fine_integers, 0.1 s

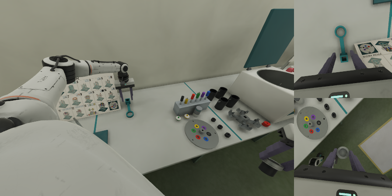R 508 -266 946, 0 -1 -100, 0 -100 1, 50. L 503 506 844, -1 -1 -100, -78 62 1, 60. Base. Head 36 42. Camera 138 49 1363, 60 44 -67, 59 -81 0
50784,-26615,94554,31332,20,-34,5023,50325,50602,84370,13643,-28150,12,5998,0,0,0,6296,7343

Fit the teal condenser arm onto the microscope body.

50759,-26623,94589,31334,21,-46,4100,50535,50634,83470,13582,-28288,21,5998,5,1,3,6293,7343
